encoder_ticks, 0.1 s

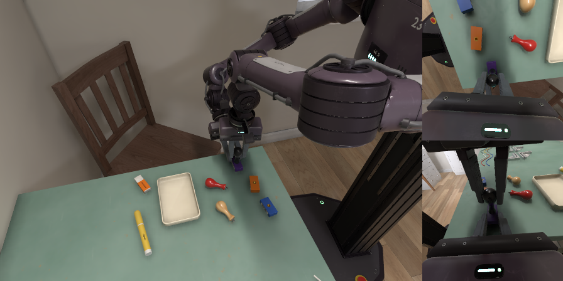R joints 31 45 -51 83 -63 27 -169, 427 -85 18, -12 88 -45, 99 13 -1, 24. L joints 92 0 -109 86 -71 3 79, 424 -61 61, 0 0 -100, 99 -12 0, 26. Torso joints 732. Camera 570 446 642, -9 -70 -71, -99 14 -1
2404,2562,1467,2991,1329,2351,122,24,3099,2050,805,3026,1241,2084,2948,26,732

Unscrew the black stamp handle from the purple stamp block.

2402,2559,1470,2989,1330,2346,121,1,3097,2049,801,3026,1248,2084,3252,17,733
